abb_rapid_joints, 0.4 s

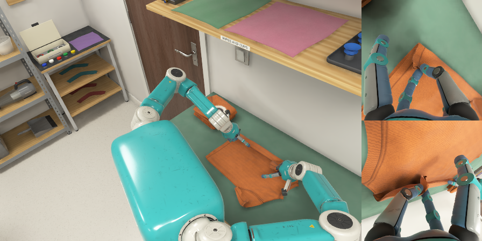R joints 82 42 -92 91 114 -31 -37, 488 -15 860, 5 67 -74, 7 74 67, 0, tips 0 -5 125, 75 0 122, 0 6 128, -75 0 122. L joints 68 63 -84 125 -136 75 98, 453 258 835, 48 9 -87, 85 18 49, 0, tips 0 5 124, 75 0 122, 0 -7 123, -76 0 122. Torso joints 411. Base. Camera -73 -570 1895, 22 70 -68, 90 -42 -14
T_ROB_R: MoveAbsJ [81.9,42.1,-91.6,91.2,113.8,-30.8,-36.9], vmax, fine, tool0;
T_ROB_R: g_MoveTo 0.0;
T_ROB_R: Set_thumb [0.0,-5.3,125.3];
T_ROB_R: Set_index [75.2,0.0,121.8];
T_ROB_R: Set_middle [0.0,6.0,127.7];
T_ROB_R: Set_ring [-74.8,0.0,122.3];
T_ROB_L: MoveAbsJ [68.4,63.3,-83.9,125.2,-136.4,75.3,98.5], vmax, fine, tool0;
T_ROB_L: g_MoveTo 0.0;
T_ROB_L: Set_thumb [0.0,5.2,124.3];
T_ROB_L: Set_index [75.2,0.0,122.2];
T_ROB_L: Set_middle [0.0,-6.8,122.6];
T_ROB_L: Set_ring [-75.7,0.0,122.0];
Set_torso [411.4];
Set_base [0.0,0.0,0.0];

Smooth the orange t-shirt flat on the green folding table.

T_ROB_R: MoveAbsJ [79.5,42.7,-91.0,92.9,113.6,-31.2,-40.2], vmax, fine, tool0;
T_ROB_R: g_MoveTo 0.2;
T_ROB_R: Set_thumb [0.0,20.0,107.2];
T_ROB_R: Set_index [76.1,0.0,121.7];
T_ROB_R: Set_middle [0.0,-32.6,99.7];
T_ROB_R: Set_ring [-75.6,0.0,121.8];
T_ROB_L: MoveAbsJ [68.0,63.2,-85.8,127.5,-140.6,76.0,101.9], vmax, fine, tool0;
T_ROB_L: Set_thumb [0.0,-18.0,107.4];
T_ROB_L: Set_index [75.1,0.0,122.2];
T_ROB_L: Set_middle [0.0,21.7,101.0];
T_ROB_L: Set_ring [-76.2,0.0,121.3];
